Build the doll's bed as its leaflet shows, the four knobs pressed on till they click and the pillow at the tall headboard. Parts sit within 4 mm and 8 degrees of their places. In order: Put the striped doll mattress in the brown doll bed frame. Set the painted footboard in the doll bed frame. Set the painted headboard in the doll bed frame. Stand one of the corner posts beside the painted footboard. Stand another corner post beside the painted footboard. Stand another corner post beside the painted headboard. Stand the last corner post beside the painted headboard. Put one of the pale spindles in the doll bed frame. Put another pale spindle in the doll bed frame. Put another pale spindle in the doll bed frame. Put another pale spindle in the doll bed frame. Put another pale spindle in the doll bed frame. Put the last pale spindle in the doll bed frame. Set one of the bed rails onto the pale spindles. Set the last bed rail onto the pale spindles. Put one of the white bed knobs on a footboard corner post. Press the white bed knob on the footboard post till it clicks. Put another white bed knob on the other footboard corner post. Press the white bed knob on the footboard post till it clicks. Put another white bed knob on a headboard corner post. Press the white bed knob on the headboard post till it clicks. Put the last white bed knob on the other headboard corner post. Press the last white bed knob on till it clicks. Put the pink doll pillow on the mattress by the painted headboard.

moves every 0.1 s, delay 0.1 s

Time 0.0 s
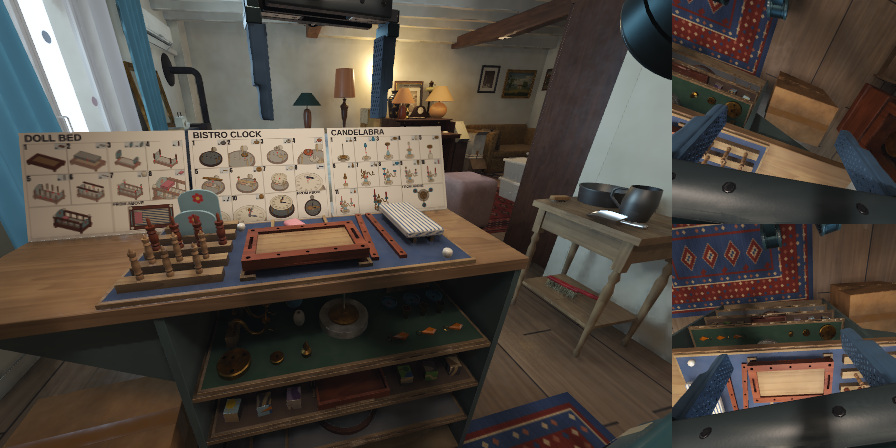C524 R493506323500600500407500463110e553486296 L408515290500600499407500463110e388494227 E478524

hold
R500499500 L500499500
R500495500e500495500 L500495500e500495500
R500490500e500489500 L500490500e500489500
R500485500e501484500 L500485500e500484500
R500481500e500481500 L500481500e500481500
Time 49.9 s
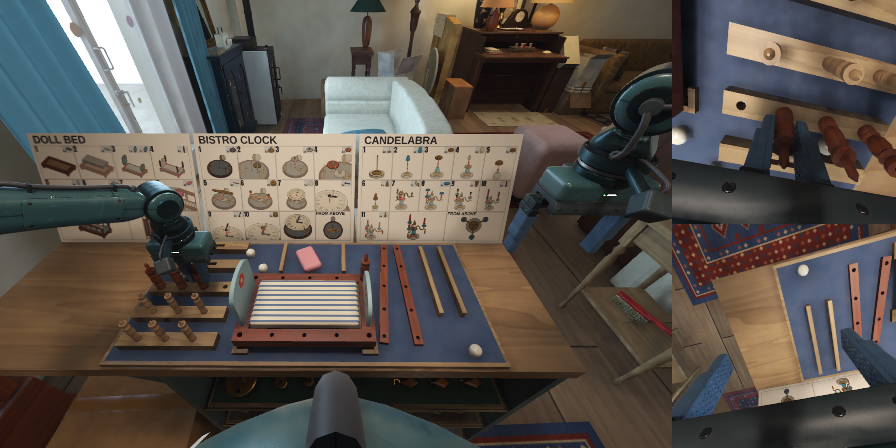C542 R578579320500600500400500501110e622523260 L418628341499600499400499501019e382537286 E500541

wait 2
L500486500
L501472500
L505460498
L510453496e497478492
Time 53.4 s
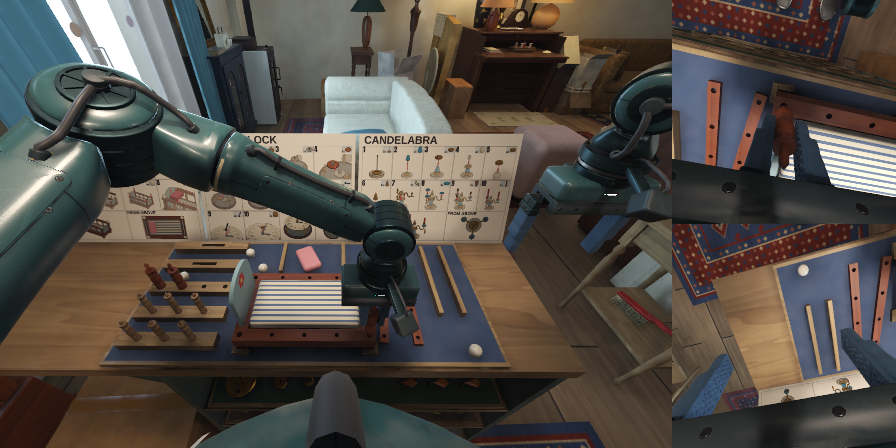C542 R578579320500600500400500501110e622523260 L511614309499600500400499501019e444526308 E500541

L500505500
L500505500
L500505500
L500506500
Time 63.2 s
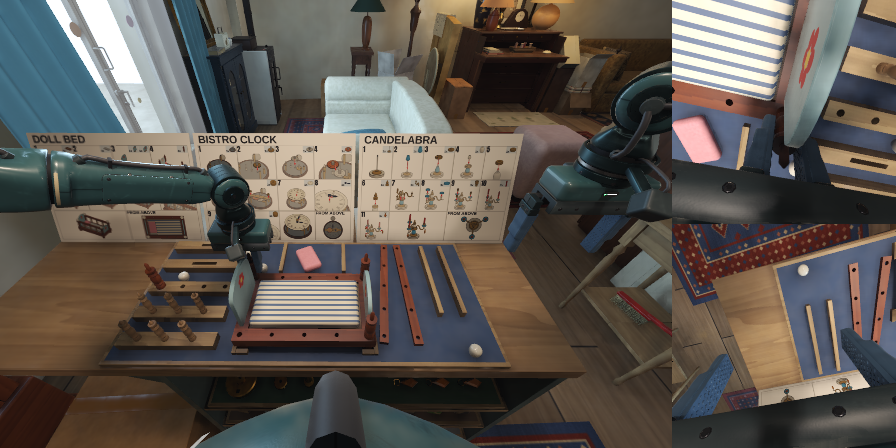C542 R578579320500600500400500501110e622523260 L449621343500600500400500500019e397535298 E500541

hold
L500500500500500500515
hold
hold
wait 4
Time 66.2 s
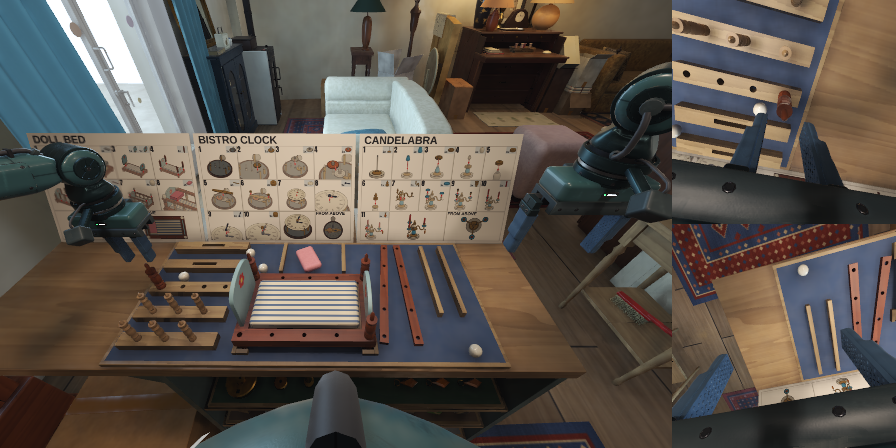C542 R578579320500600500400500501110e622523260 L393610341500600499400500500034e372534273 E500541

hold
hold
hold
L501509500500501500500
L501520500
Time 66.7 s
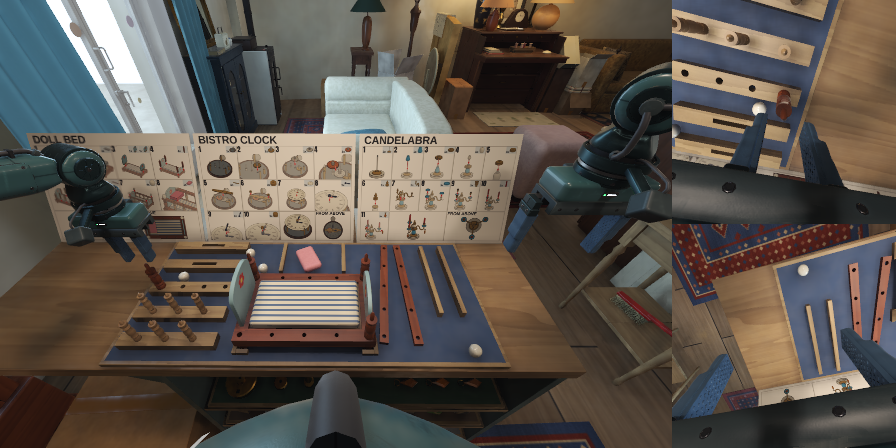C542 R578579320500600500400500501110e622523260 L393611342500600500400500501034e372534273 E500541

L500531500
L500535500e505508509
L500530500
L501521500
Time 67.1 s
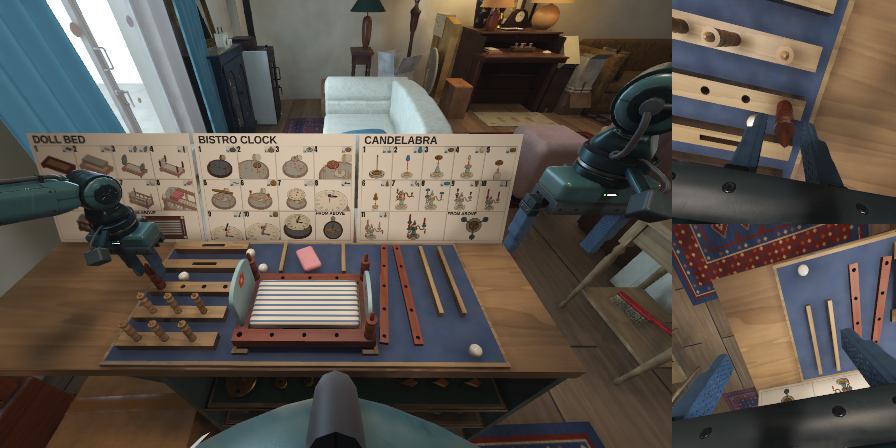C542 R578579320500600500400500501110e622523260 L393623341500600499400500501034e373537276 E500541

L500511500
hold
hold
L500500500500500500466
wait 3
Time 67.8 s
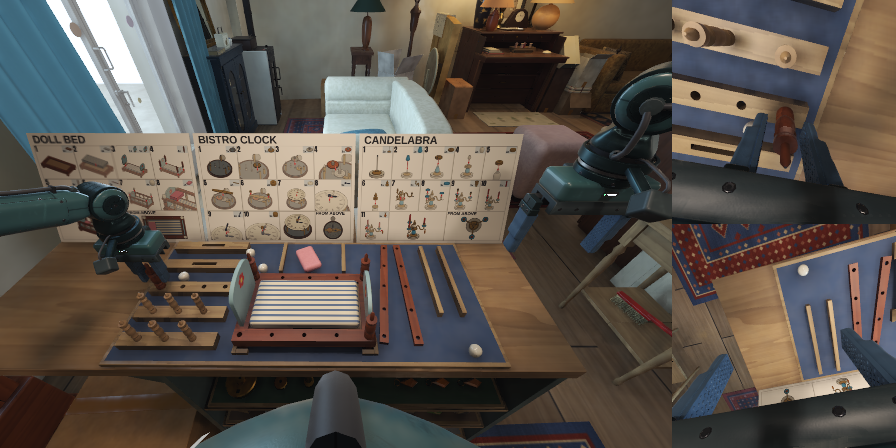C542 R578579320500600500400500501110e622523260 L393627342500600499400500501034e374539277 E500541

hold
hold
hold
hold
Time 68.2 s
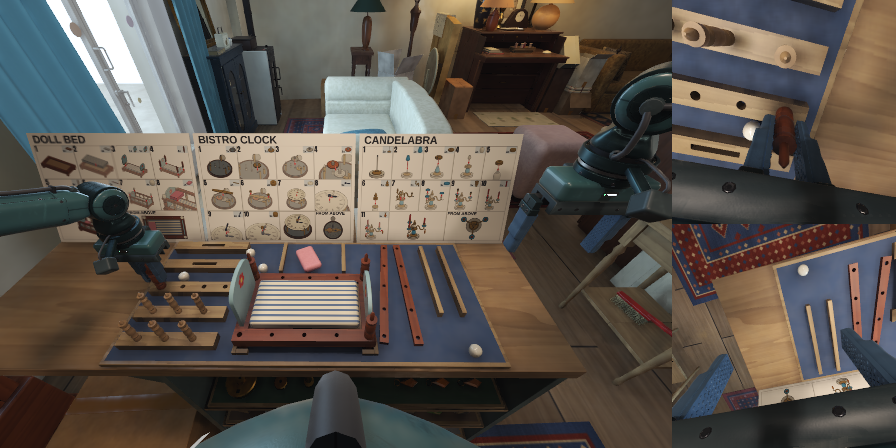C542 R578579320500600500400500501110e622523260 L393627342500600499400500501019e374539277 E500541

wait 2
L500486500
L502472499
L509461495
L517457490
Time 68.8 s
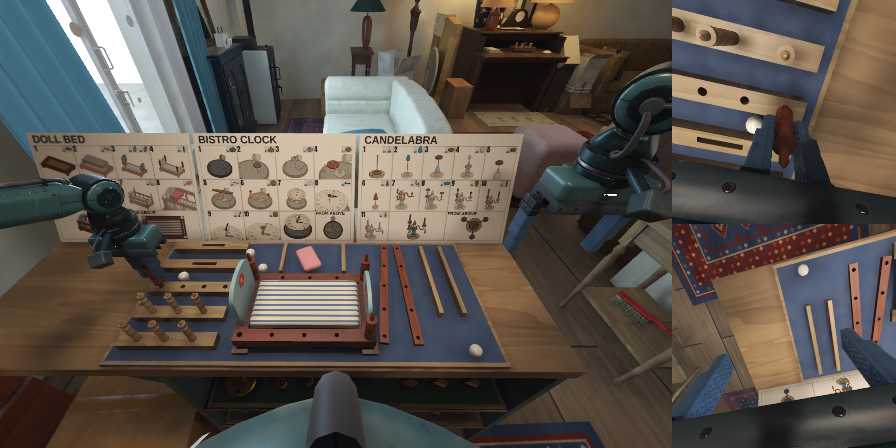C542 R578579320500600500400500501110e622523260 L393622341500600499400500501019e373537275 E500541

L526460484
L535467480e497485491
L539474477
L542477476
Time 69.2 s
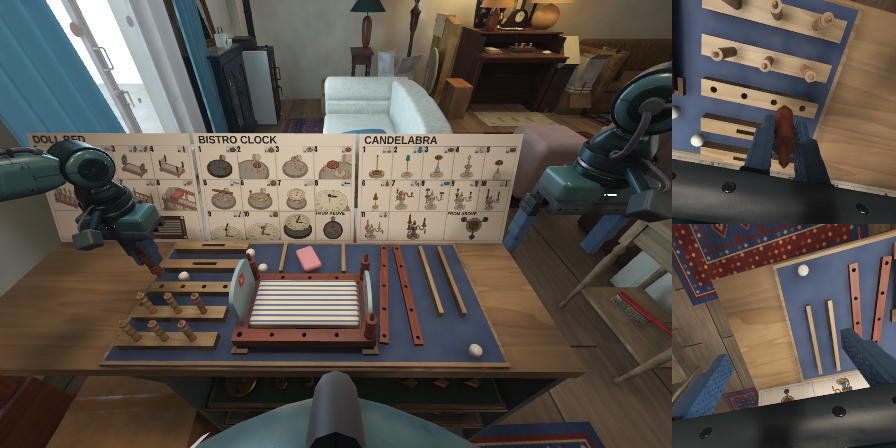C542 R578579320500600500400500501110e622523260 L404605335500600500400500501019e371531270 E500541

L543481475
L544484474
L545486474e508488509
L545486474e511485512
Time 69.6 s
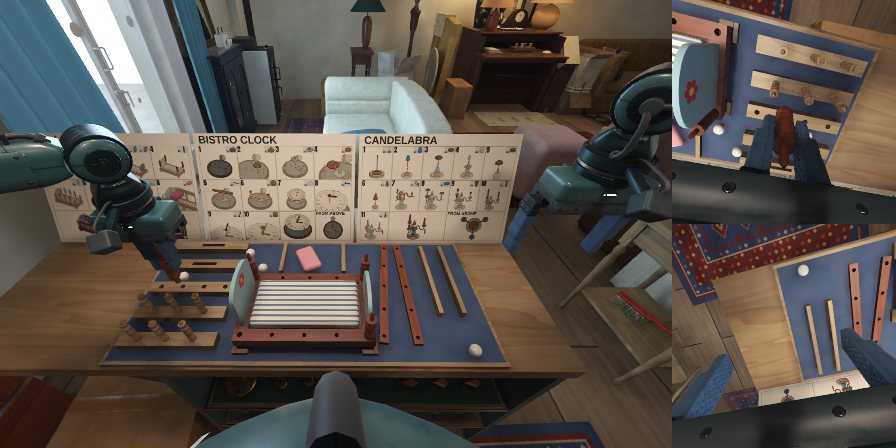C542 R578579320500600500400500501110e622523260 L425595323499600500400500501019e373526272 E500541

L545487474e514485515
L544491475e516487517
L536508480
L526527485
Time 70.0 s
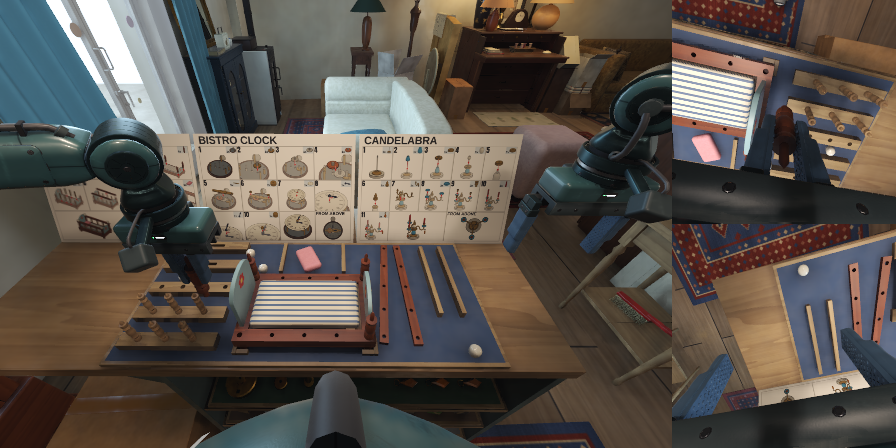C542 R578579320500600500400500501110e622523260 L444591312499600500400499501019e379521279 E500541

L514542492
L504547498
L500541500e505515510
L500530500
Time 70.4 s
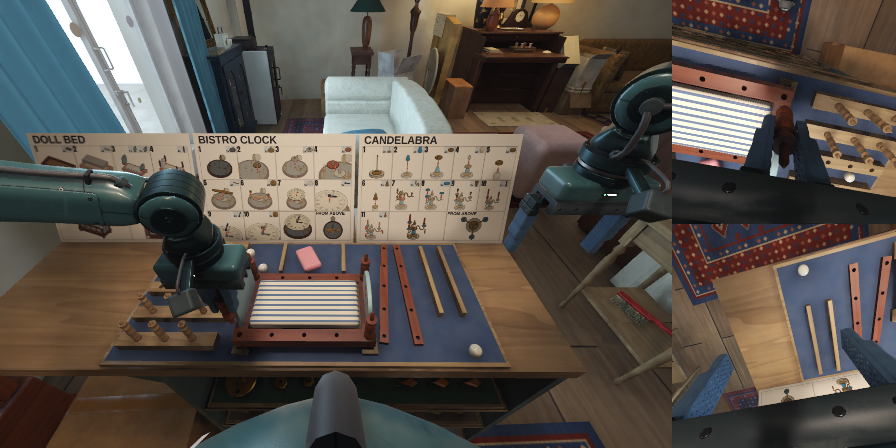C542 R578579320500600500400500501110e622523260 L449609309500600499400500501019e383528286 E500541

L500515500
hold
L500500500
L500500500
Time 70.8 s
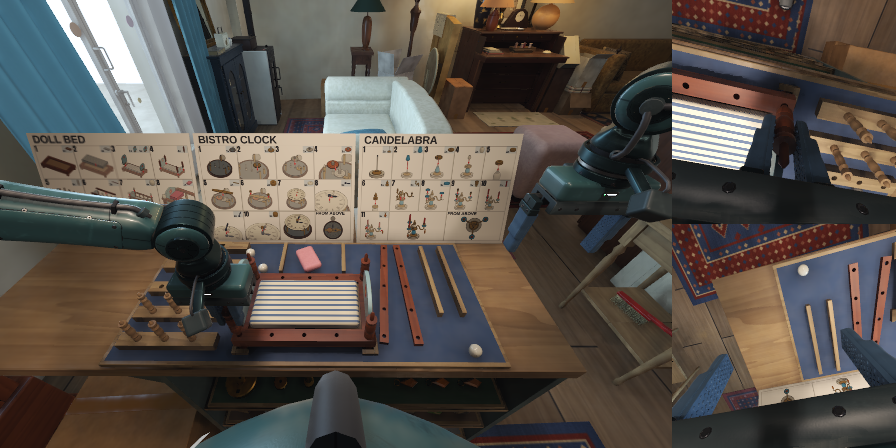C542 R578579320500600500400500501110e622523260 L449614309500600500400500501019e384529287 E500541

hold
L499502501
L499503501
L500504501
L500505500
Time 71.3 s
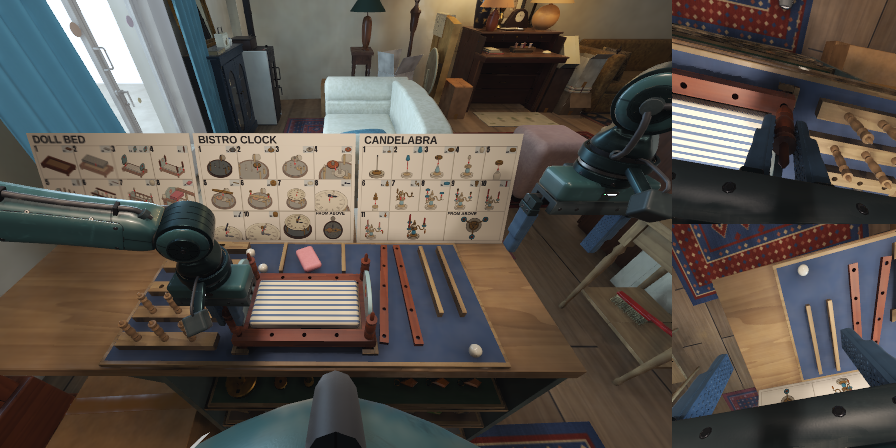C542 R578579320500600500400500501110e622523260 L448615309500600499400500501019e384530287 E500541

L500506500
L500505500
L500505500
L500506500
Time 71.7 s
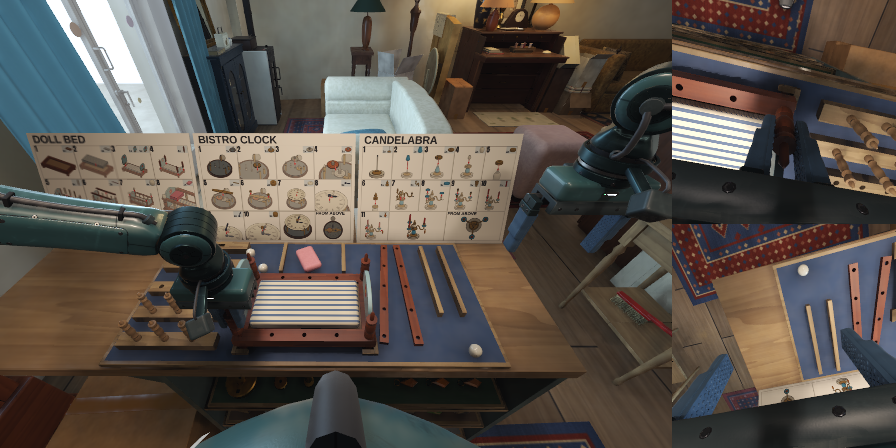C542 R578579320500600500400500501110e622523260 L448618309500600499400500501019e384531287 E500541

L500506500
L500505500
L500505500
L500505500
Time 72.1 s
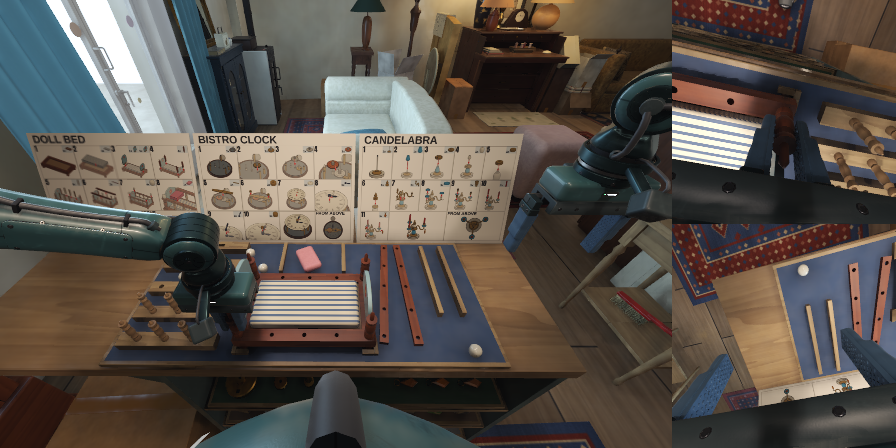C542 R578579320500600500400500501110e622523260 L448620309500600499400500501019e385532288 E500541

L500504500
hold
hold
L500500500
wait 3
L500500500500500500515
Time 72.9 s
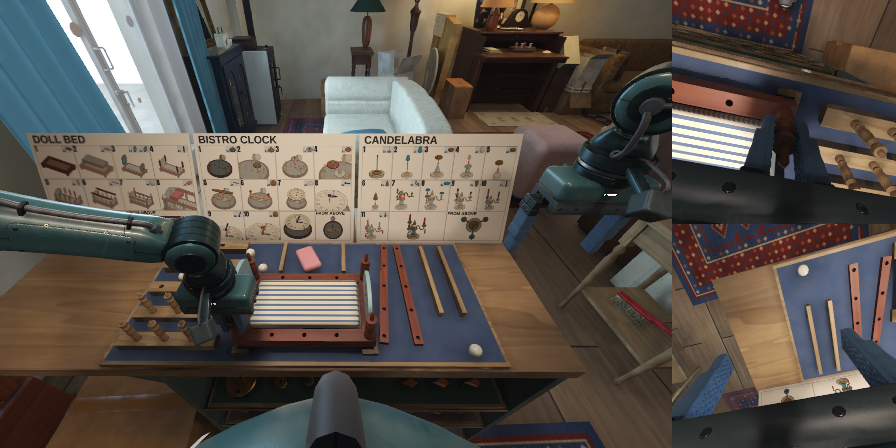C542 R578579320500600500400500501110e622523260 L448621309500600500400500501019e385533288 E500541

hold
hold
hold
hold
